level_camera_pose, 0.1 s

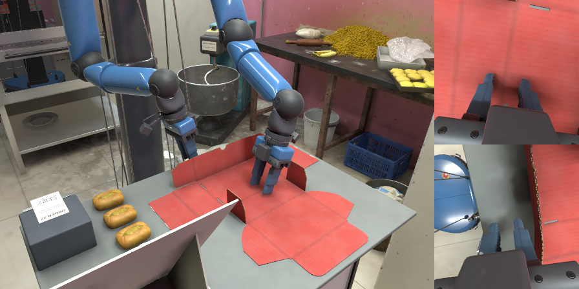R -76 520 835, 25 97 3, 59 -13 -79, 23. L 118 554 743, -25 95 -18, -58 0 81, 39. Base. Camera 604, 0 50 87, 100 0 0
R481630459525597503559487421023 L529638436475595482442500581039 B500500500

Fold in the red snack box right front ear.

R474635454525597502559486421030 L529640436475595482442500581040
